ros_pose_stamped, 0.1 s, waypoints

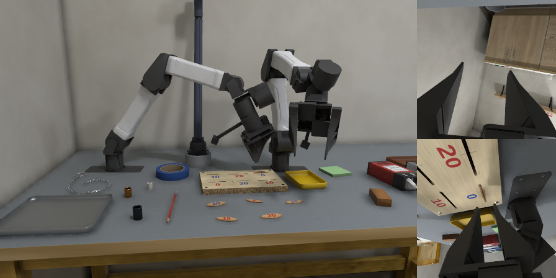R 150 191 68, -6 46 -88, -99 -10 2, 22. L 386 285 151, 79 -32 -52, 36 93 -2, 65. Camera 1044 43 334, -98 0 -22, 0 100 0
right_pose: {position: {x: 0.1497, y: 0.1911, z: 0.0677}, orientation: {x: -0.719, y: 0.652, z: 0.184, w: 0.155}}
right_gripper: {position: 0.0215}
left_pose: {position: {x: 0.3865, y: 0.2846, z: 0.1511}, orientation: {x: 0.156, y: 0.859, z: -0.097, w: 0.478}}
left_gripper: {position: 0.0651}

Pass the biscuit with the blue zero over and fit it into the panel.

right_pose: {position: {x: 0.1528, y: 0.1791, z: 0.1007}, orientation: {x: -0.716, y: 0.650, z: 0.190, w: 0.170}}
left_pose: {position: {x: 0.3863, y: 0.2844, z: 0.1508}, orientation: {x: 0.157, y: 0.858, z: -0.098, w: 0.479}}
